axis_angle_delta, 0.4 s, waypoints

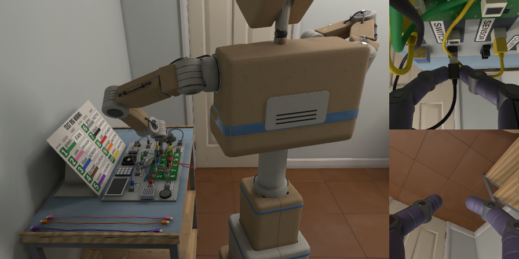R 322 -254 231, 17 4 -98, -26 97 0, 26, tips 0 -21 146, 0 21 147. L 471 334 65, 74 -20 -64, 26 96 0, 6, tips 0 12 145, 0 -11 146. Base. Camera -842 430 772, 88 -16 -45, -20 -98 -5

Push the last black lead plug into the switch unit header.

right position: 0.0 0.0 0.0; gripper: 2.6; thumb: 0.0 -0.1 0.0; index: 0.0 0.1 0.0
left position: 0.1 0.2 -0.8; rotation: -0.02 -0.20 -0.98 7.0; gripper: 0.0; thumb: 0.0 -1.4 -0.6; index: 0.0 2.2 -1.1
base: 0.0 0.0 0.0
